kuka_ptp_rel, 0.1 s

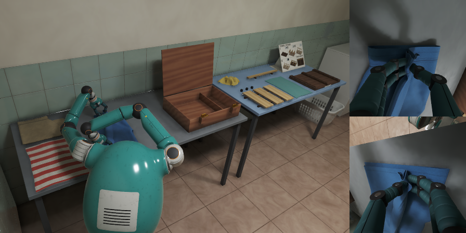R joints 157 -3 -85 85 112 -99 -9, 275 164 42, 27 -37 -89, -51 73 -46, 0, tips 0 -7 144, 12 8 146, -12 8 145. L joints 89 58 -15 70 -106 98 -34, 680 295 42, 26 -36 -90, 52 -73 44, 1, tips 0 10 145, 12 -8 146, -12 -8 146. Torso joints 293. Base. Camera -950 -203 1153, 83 -1 -55, 4 -100 8

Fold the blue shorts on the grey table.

R: PTP_REL {A1 -0.31, A2 0.57, A3 0.23, A4 0.75, A5 -0.23, A6 0.66, A7 0.32}
R: GRIP(40.0)
R: SET_thumb({thumb_x 0.0, thumb_y -8.6, thumb_z 0.7})
R: SET_index({index_x 0.0, index_y 7.4, index_z 0.3})
R: SET_middle({middle_x 0.0, middle_y 7.1, middle_z 0.3})
L: PTP_REL {A1 0.72, A2 -0.14, A3 -0.81, A4 -0.39, A5 -0.55, A6 0.62, A7 0.33}
L: GRIP(39.4)
L: SET_thumb({thumb_x 0.0, thumb_y 8.3, thumb_z 1.1})
L: SET_index({index_x 0.0, index_y -7.3, index_z 0.6})
L: SET_middle({middle_x 0.0, middle_y -7.5, middle_z 0.8})
